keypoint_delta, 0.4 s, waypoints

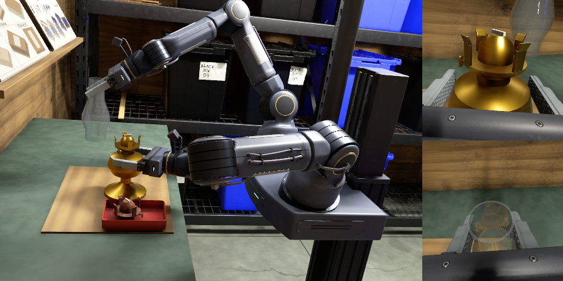R -329 280 1163, -81 56 -18, -22 0 98, 46. L -203 438 1073, -98 3 20, 20 0 98, 99. Camera 561, 3 32 95, 99 -11 0

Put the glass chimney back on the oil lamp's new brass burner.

R532431477502500502502500482 L500500500498501491502501509
